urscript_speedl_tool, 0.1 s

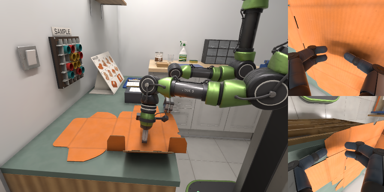R 139 405 755, -13 86 -50, 6 -49 -87, 39, tips 0 -29 129, 12 28 130, -12 28 130. L 12 407 563, -8 91 40, -4 40 -91, 37, tips 0 27 128, 12 -28 130, -12 -28 130. Base. Camera 1240, 1 38 93, 100 -3 0

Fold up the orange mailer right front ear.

speedl(in_tool([-0.002, 0.005, 0.004, 0.00, 0.00, 0.00]), a=5) # right
rq_move(175) # right
set_thumb([0.000, 0.000, 0.000]) # right
set_index([0.000, 0.000, 0.000]) # right
set_middle([0.000, 0.000, 0.000]) # right
speedl(in_tool([0.000, 0.000, 0.000, 0.00, 0.00, 0.00]), a=5) # left
rq_move(137) # left
set_thumb([0.000, 0.000, 0.000]) # left
set_index([0.000, 0.000, 0.000]) # left
set_middle([0.000, 0.000, 0.000]) # left
set_base([0.000, 0.000, 0.00])
